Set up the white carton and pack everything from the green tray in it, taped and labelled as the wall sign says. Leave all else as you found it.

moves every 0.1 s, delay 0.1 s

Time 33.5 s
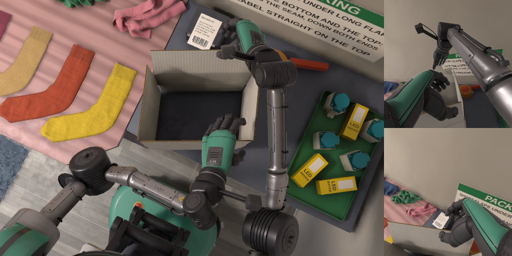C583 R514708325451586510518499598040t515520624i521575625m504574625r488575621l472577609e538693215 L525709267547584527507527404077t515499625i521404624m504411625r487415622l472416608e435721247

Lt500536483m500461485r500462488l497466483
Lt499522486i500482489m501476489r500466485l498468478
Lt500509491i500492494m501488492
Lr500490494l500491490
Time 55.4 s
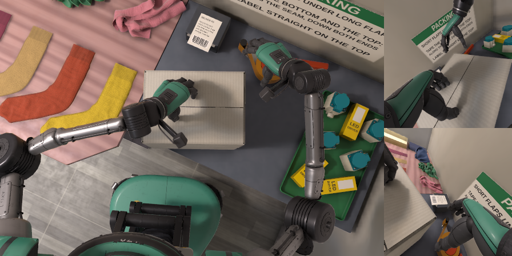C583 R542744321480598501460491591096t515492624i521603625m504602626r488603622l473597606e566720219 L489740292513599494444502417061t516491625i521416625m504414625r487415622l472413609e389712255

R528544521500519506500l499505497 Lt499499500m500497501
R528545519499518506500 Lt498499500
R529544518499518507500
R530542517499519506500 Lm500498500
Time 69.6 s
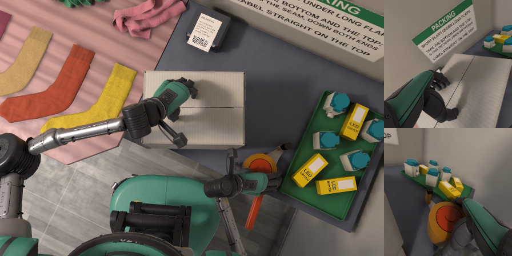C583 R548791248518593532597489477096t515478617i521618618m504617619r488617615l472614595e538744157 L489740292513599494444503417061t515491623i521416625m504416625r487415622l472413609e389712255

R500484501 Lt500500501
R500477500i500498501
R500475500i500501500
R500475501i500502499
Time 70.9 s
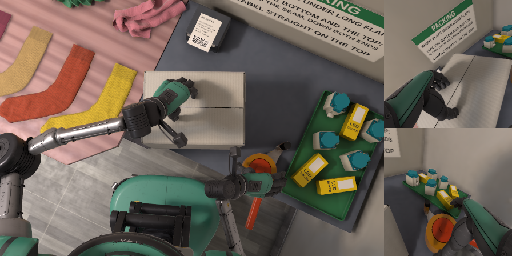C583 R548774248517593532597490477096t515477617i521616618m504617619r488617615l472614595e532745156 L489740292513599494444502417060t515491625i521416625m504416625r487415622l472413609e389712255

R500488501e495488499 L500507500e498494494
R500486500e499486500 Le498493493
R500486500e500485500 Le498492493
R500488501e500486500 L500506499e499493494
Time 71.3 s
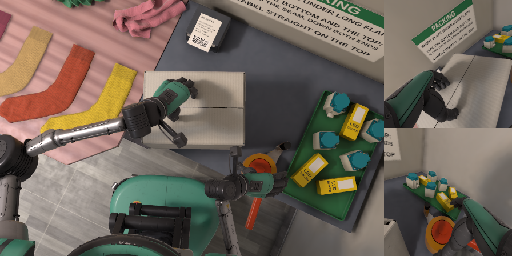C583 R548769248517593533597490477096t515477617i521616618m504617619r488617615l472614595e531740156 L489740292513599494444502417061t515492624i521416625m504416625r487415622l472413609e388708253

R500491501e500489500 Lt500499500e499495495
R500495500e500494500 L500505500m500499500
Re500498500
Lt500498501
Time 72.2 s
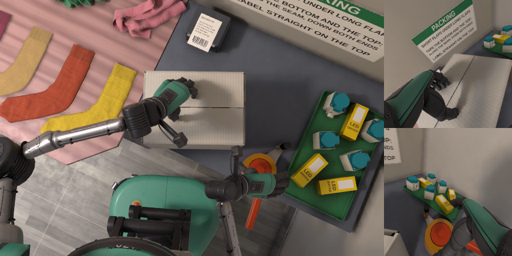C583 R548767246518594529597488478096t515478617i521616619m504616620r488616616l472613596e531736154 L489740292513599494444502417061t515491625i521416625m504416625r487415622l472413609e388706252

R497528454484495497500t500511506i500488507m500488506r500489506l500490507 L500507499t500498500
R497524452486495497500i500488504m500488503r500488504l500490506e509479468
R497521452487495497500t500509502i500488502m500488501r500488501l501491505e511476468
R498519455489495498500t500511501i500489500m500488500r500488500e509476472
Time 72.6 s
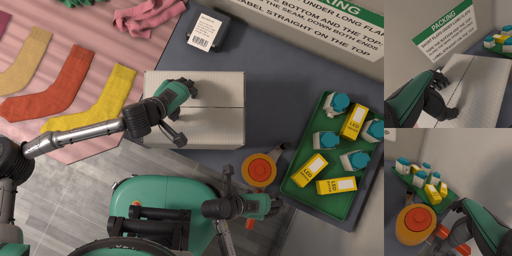C583 R547778225521597511597480489095t515490624i521599626m504601625r488602622l472601604e534727140 L489740292513599494444502417060t515490625i521416625m504415625r487415622l472413609e388706252

R500512472493497499500t500509501i500493499m500487500r500489500l500497502
R500504490t500504500i500491499m500488500r500488500l500497502
Rt500506500i500494500m500495500r500495500l500493503
R500500502t500511500i500494500m500495500r500495500l500491503
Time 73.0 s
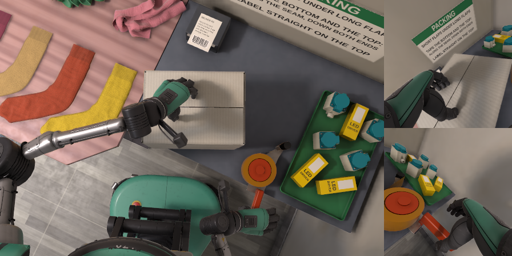C583 R547781217522597505597478493073t515499624i521588625m504587625r488588622l472595607e535723136 L489740292513599494444502417060t515491625i521416625m504415625r487415622l472413609e388706252

Rt500504500i500498500m500499500r500497500l500492502
Rt500512501i500492500m500494500l500495501
Rt500503500i500498500m500499500 Lm500499501
R501506501t500508500i500496500m500498500
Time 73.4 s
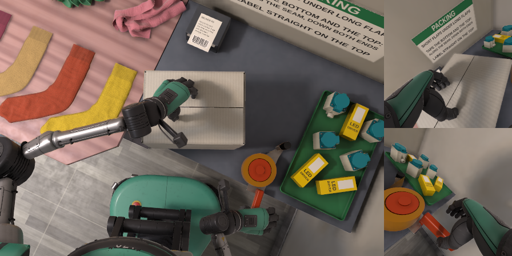C583 R547781217522597505597478493057t515510625i521582625m504583625r488585622l472587609e535724136 L489740292513599494444502417060t515491625i521416625m504415625r487415622l472413609e388706252

R502518502500499500500t500499499i500503500m500502500 Lt501499500
R502527503i500502500m500501500
R502531502
R501533501
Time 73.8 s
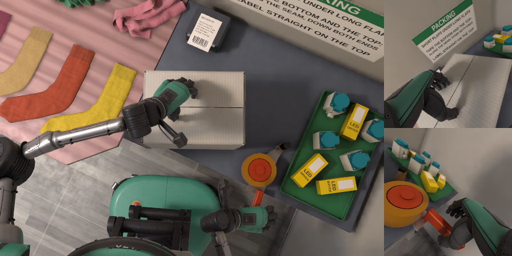C583 R547790218522597505597478494059t515510624i521584625m504584625r488585622l472587609e535725137 L489740292513599494444502417060t515491624i521416625m504416625r487415622l472413609e388706252

R500533501e498507508
R500529501e500507508
R501521501
R500513500
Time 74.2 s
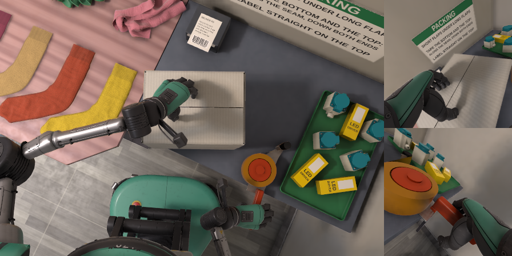C583 R547803218522597506597478494060t515509624i521584625m504584625r488585622l472587609e533728141 L489740292513599494444502417060t515491624i521416625m504416626r487415622l472413609e388706252

Lm500499500
hold
R501500501
hold
Rt513502501i501491501m500492501r499490500l498494501 Lt500499500
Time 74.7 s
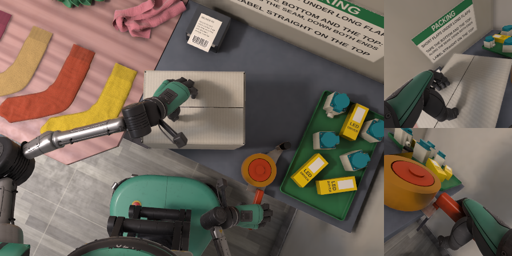C583 R547805218522597506597478494060t515509624i521584625m504584625r488585622l472587609e533729141 L489740292513599494444502417060t515491624i521416625m504415625r487415622l472413609e388706252

Rt513502500i502494501m499494502r496494502l498488502
Rt512502500i502487499m500488497r498488498l499488502
Rt510501499i502487498m501488497r500488498l499488501
Rt509500499i501488498m501488497r501488498l500488500
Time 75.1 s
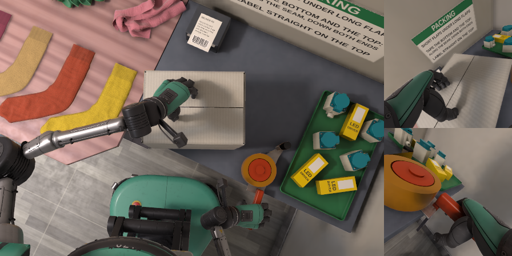C583 R547805218522597506597478494048t529511624i523573625m504574625r485574621l471575611e533729142 L489740292513599494444502417060t515491624i521416625m504415625r487415622l472413609e388706252

Rt509500499i500488497m501489496r501489497l501489499 Lm500500501
Rt508500498i499488496m500489495r501489496l503490499
Rt508500499i499489496m500489495r501489496l504490498
Rt508500498i498489495m500490494r502490495l504490497
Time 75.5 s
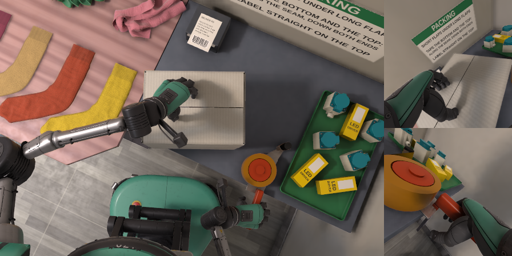C583 R548805218522597506597478494032t540511623i523557621m505559619r487559617l472561611e533729141 L489740292513599494444502417061t515491624i521416625m504416625r487415622l472413609e388706252

Rt507500499i498489495m500490494r502490495l504490497
Rt507501498i498490494m500491493r502490494l503491496
Rt507500498i498490494m501491493r501491494l503491496
Rt506501498i499490493m501492492r501491493l503491495 Lt501498500
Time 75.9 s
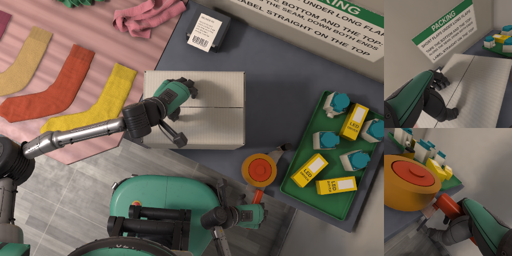C583 R547805218522597506597478494019t549511621i521544615m504547612r489547611l477549606e533729141 L489740292513599494444502417061t515491624i521416625m504416625r487415622l472413609e388706252

Rt500515501i499494498m501492493r501492493l502495497
Rt497521499i499497499m501493492r501492492l504492494
Rt494530494i500496495m500493491r501493492l504492494
Rt495529491i499496495m500494491r501493492l504493494
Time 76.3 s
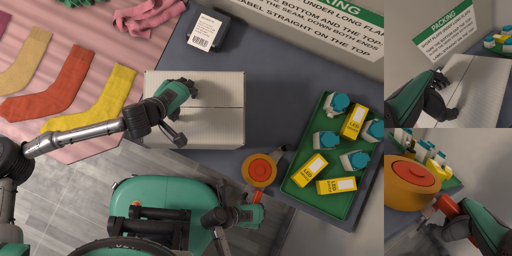C583 R547805218522597506597478494000t551527620i520537611m506537602r490536602l480539600e533729142 L489740292513599494444502417060t515491624i521416625m504416625r487415622l472413609e388706252

Rt495528488i500494494m499494491r501494492l504493493
Rt495523487i500494493m500495491r501494491l504495494
Rt495520488i501494493m500495491r501495491l503496495
Rt496517488m500497492r500495491l503498496 Lt500498501
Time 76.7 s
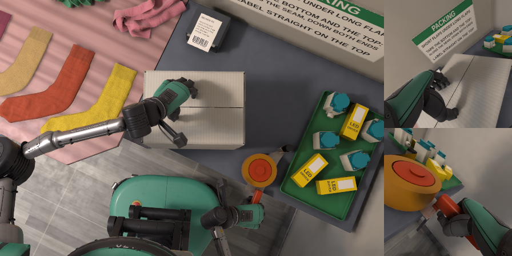C583 R547805218522597506597478494000t544559607i519530603m505530590r492528591l482530593e533729142 L489740292513599494444502417061t515491624i521416625m504416625r487415622l472413609e388706252

Rt496516487i500498496m500498494r500496491l503499496
Rt494517482i499499497m500500495r500497492l503499497
Rt494517478i499499497m500501496r500499494l503500497
Rt494516478m500501496r500500495l503500497
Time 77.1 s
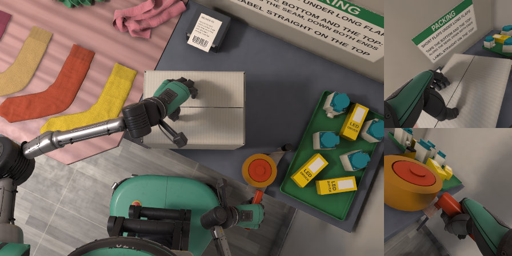C583 R547805218522597505597478494000t540569599i520531601m505528582r492524581l482528588e533729142 L489740292513599494444502417060t515491625i521416625m504416625r487415622l472413609e388706252

Rm500501497r500500496l502500497
Rt497516485i499498496m500501497r500500496l502502499
Ri499497495m500502497r500501496l502499496
Rm500502497r500501496l503499495
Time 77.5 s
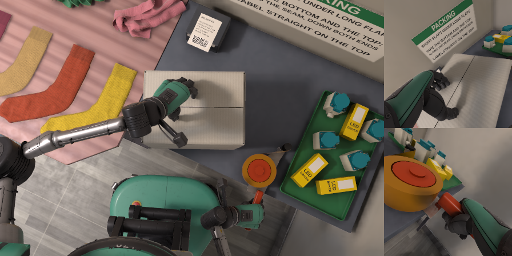C583 R547805218522597506597478494000t537571595i520533600m505529578r492525577l482528586e533729142 L489740292513599494444502417060t515491625i521416625m504416625r487415622l472413609e388706252

Rt498515484m500502497r500501496l502498495
Rm500501496r499501496l502498497 Lt501498499
Rt499514483r499500495l502499498
R500499501
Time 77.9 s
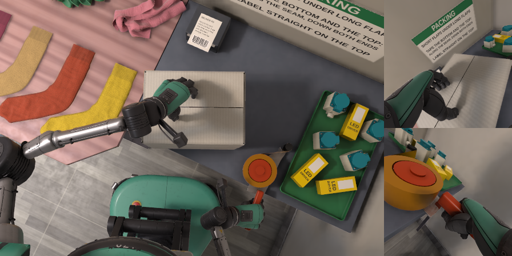C583 R547805218522597505597478494000t538573595i519533600m506530577r492526575l482527583e533729142 L489740292513599494444502417060t515491624i521416625m504416625r487415622l472413609e388706252

Lm500499500
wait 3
Lt500497501
hold
R500498501 Lm500500501
hold
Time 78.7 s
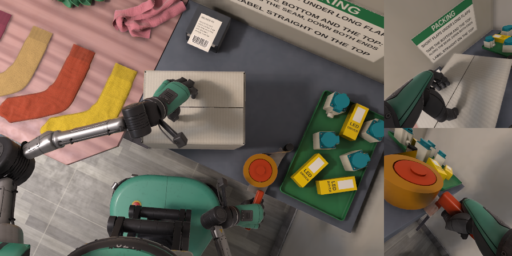C583 R547805218522597505597478494000t538573595i519533599m506530576r492525574l482527583e533729142 L489740292513599494444502417060t515491624i521416625m504415625r487415622l472413609e388706252

R500499501
hold
R500497501
R500484501
R502471502501499500500
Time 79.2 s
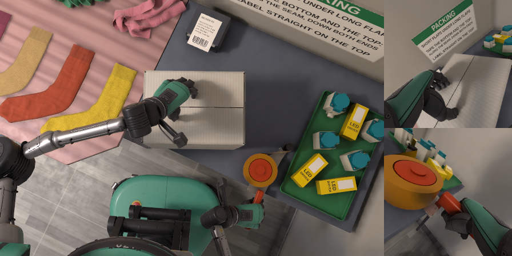C583 R547805218522597504597479494000t538573595i519533599m506530576r492525574l482527582e533729142 L489740292513599494444502417060t515491624i521416625m504415625r487415622l472413609e388706252

R510464510498495500500
R519462519494491500500e523494504 Lt501497500
R528462527492488500500e530495511 Lt501498500
R532464531492485501500e533495515
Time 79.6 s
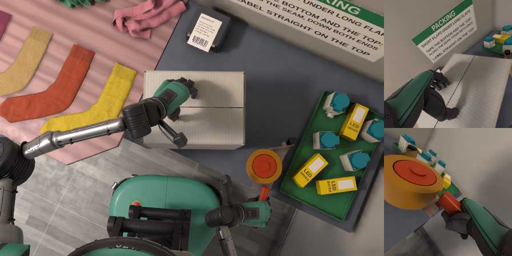C583 R553789223521598500598479505000t538573595i519533599m506530576r492525574l482527582e541726142 L489740292513599494444502417060t515490624i521416625m504415625r487415622l472413609e388706252

R533465532492484501500e533493515
R533463532493483500500e533491516
R532462532495483500500e532487515
R531462532496482500500
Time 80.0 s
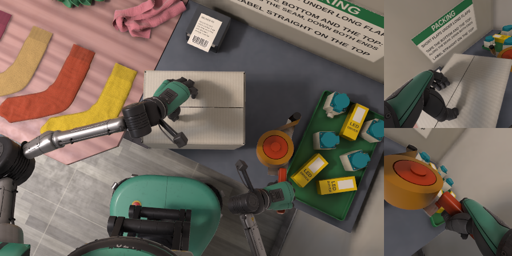C583 R567774236521597491593482531000t538573595i519533599m506530576r492525574l482527582e556723150 L489740292513599494444502417061t515491624i521416625m504416625r487415622l472413609e388706252

R530461531497482500500
R529461531498481501500
R528461530499481501500
R528460529499481500500
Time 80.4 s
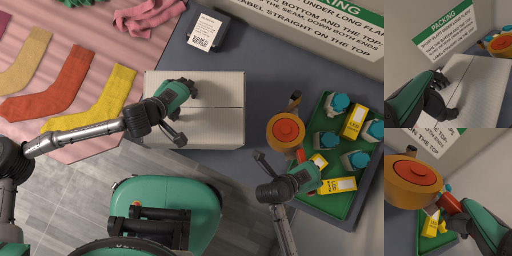C583 R579758249523597491581486556000t538573595i519533599m506530576r492525574l482527582e567716155 L489740292513599494444502417060t515491624i521416625m504416625r487415622l472413609e388706252

R526460528501481500500
R525460528502481500500
R524461527503481500500e514483507
R522461527504481500500 Lt501497501
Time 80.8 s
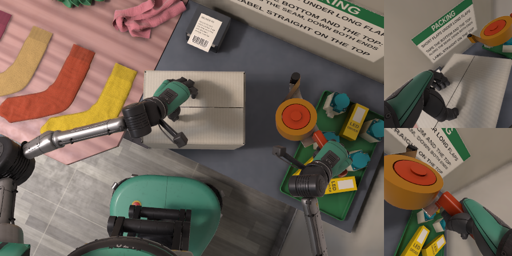C583 R590742261526596496562486577000t538573595i519533599m506530576r492525574l482527582e574708159 L489740292513599494444502417060t515491624i521416625m504416625r487415622l472413609e388706252

R520463525505482500500
R519464524506482500500
R517464523507482499500 Lt501497500
R515465522507482499500
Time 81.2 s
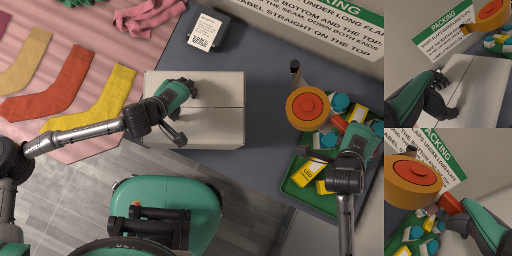C583 R599726272527596509538481590000t538573595i519533599m506530576r492525574l482527582e579703163 L489740292513599494444502417060t515491625i521416625m504416625r487415622l472413609e388706252

R512467521508482498500
R511469520508482498500
R509471519509483497500
R507472517509484497500
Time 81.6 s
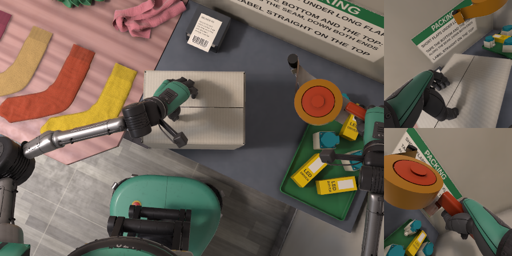C583 R604713281527593525512471595000t538573595i519533599m506530576r492525574l482527582e581699166 L489740292513599494444502417060t515491625i521416625m504416625r487415622l472413609e388706252

R505474516509484497500
R504476515509484496500 Lt501497499
R502478515510484495500
R500479514510484495500
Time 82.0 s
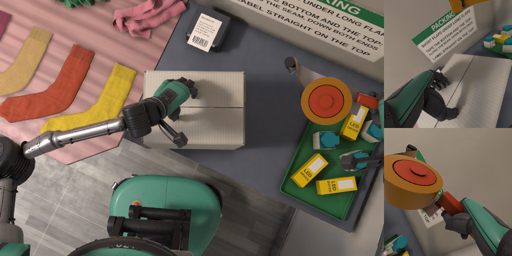C583 R606702288527586543487459590000t538573595i519533599m506530576r492525574l482527582e583697169 L489740292513599494444502417060t515491624i521416625m504416625r487415622l472413609e388706252

R498482512510485495500
R496483511510485494500
R495486511510486493500 Lt500496501
R494487510510486493500
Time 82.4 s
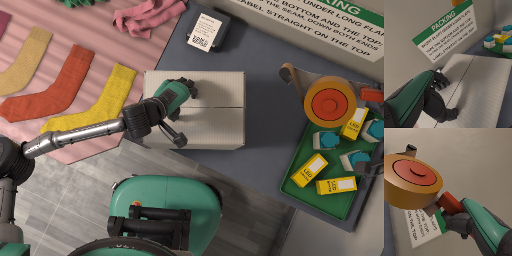C583 R605694294524575561463449577000t538573594i519533599m506530576r492525574l482527582e583698172 L489740292513599494444503417061t515491624i521416625m504416625r487415622l472413609e388706252

R492490509509486492500
R491491508509486491500
R490492508509487491500e499504510
R489493507509487491500e499504510
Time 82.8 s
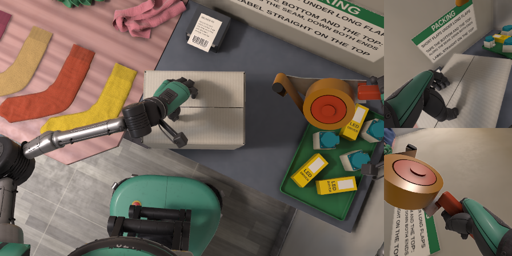C583 R601689298520562576441446560000t538573594i519533599m506530576r492525574l482527582e582701176 L489740292513599494444502417060t515491624i521416625m504416625r487415622l472413609e388706252

R487495506509488490500e497508511 Lt501496500
R486497506509488490500e496510512
R486498506508488489500e496508512
R485500505508489489500e496508512
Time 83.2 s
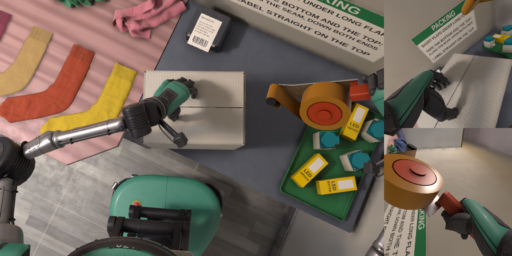C583 R596686301514548587423450540000t538573594i519533599m506530576r492525574l482527582e580705181 L489740292513599494444502417060t515491624i521416625m504415625r487415622l472413609e388706252

R484501504508489488500e496508510
R483503504507489488500e496507510
R482504503507490488500
R481505503507490487500
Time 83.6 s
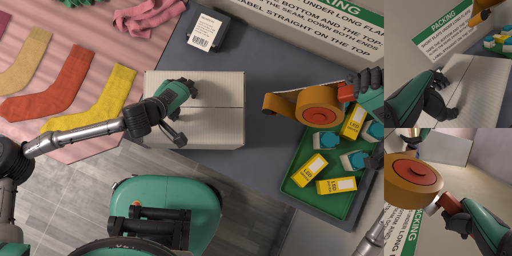C583 R588687303508534594409463521000t538573594i519533599m506530576r492525574l482527583e578709185 L489740292513599494444502417060t515491624i521416625m504415625r487415622l472413609e388706252

R480506503506490487500
R480507502506491487500
R479508502506491486500
R479509502506491485500
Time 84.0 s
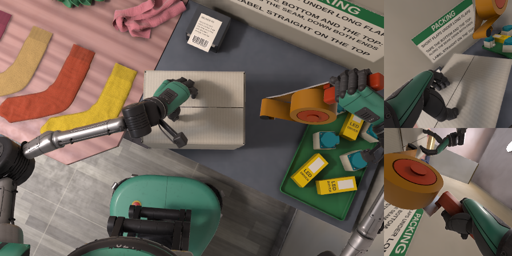C583 R579689304501522598402482505000t538573594i519533599m506530576r492525574l482527583e575713187 L489740292513599494444502417060t515491624i521416625m504415625r487415622l472413609e388706252

R478509501506492485500
R477511500505492485500
R475513500503493486500e500501496
R475514501503495488500e499502495
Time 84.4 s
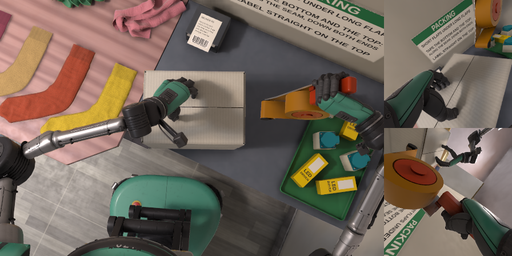C583 R569693304493513599400505492000t538573594i519533599m506530576r492525574l482527583e574714187 L489740292513599494444502417060t515491624i521416625m504415625r487415622l472413609e388706252

R476515501501497493500e496505494
R478513501e495507495
R486508501e497504496
Re499501498
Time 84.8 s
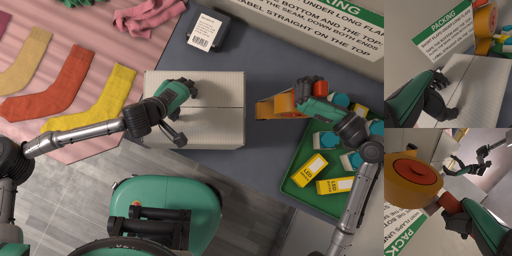C583 R559699304491511599402514489000t538573594i519533599m506530576r492525574l482527582e572717185 L489740292513599494444502417060t515491624i521416625m504415625r487415622l472413609e388706252

hold
R501500500 Lt501497500
R500500500
R495502501500499503500
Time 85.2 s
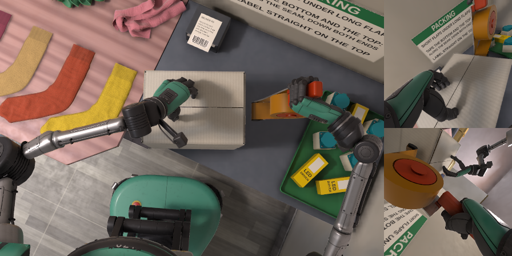C583 R559700304490511599402514489000t538573594i519533599m506530576r492525574l482527583e572717185 L489740292513599494444502417060t515491624i521416625m504415625r487415622l472413609e388706252

R490503502501499506500
R488503503500499506500 Lt501497501
R489502502500499504500
R489502502499500503500
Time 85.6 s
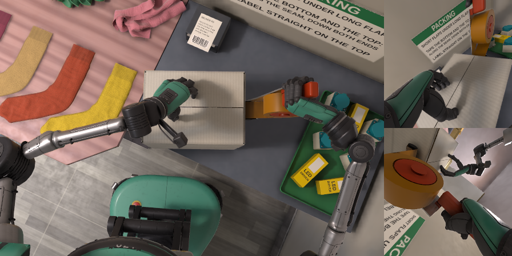C583 R555701305488509599401508488000t539573594i519533599m506530576r492526574l482528583e569720185 L489740292513599494444502417060t515491625i521416625m504416625r487415622l472413609e388706252

R489502502499500504500t497513485
R492500501t496514485i499498497
R495499501t495514485 L500507499
Lt501496500
